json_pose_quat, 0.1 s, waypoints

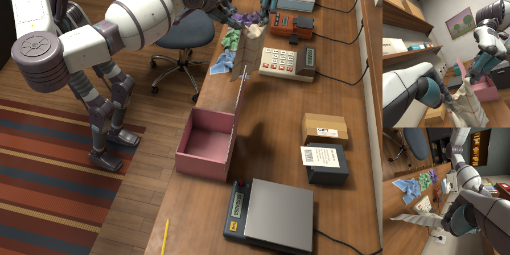R 702 -7 1082, 73 20 -65, -27 96 -1, 0, tips 15 53 152, 29 60 154, 9 55 79. L 776 69 1080, 7 -44 -89, -47 78 -42, 0, tips 11 -58 149, 28 -49 150, 9 -56 78. Base. Camera 1005 -1024 1743, -28 60 -75, 91 42 0
{"right": {"position": [0.702, -0.007, 1.082], "rotation": [0.415, -0.125, 0.900, 0.054], "gripper": 0.000, "thumb": [0.015, 0.053, 0.152], "index": [0.029, 0.060, 0.154], "middle": [0.009, 0.055, 0.079]}, "left": {"position": [0.776, 0.069, 1.080], "rotation": [0.022, 0.244, -0.942, 0.230], "gripper": 0.000, "thumb": [0.011, -0.058, 0.149], "index": [0.028, -0.049, 0.150], "middle": [0.009, -0.056, 0.078]}, "base": [0.000, 0.000, 0.000]}

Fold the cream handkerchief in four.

{"right": {"position": [0.702, -0.006, 1.082], "rotation": [0.419, -0.129, 0.897, 0.058], "thumb": [0.023, 0.069, 0.146], "index": [0.029, 0.045, 0.147]}, "left": {"position": [0.775, 0.069, 1.080], "rotation": [0.023, 0.243, -0.942, 0.231], "thumb": [0.019, -0.043, 0.152], "index": [0.024, -0.073, 0.155], "middle": [0.009, -0.053, 0.088]}}
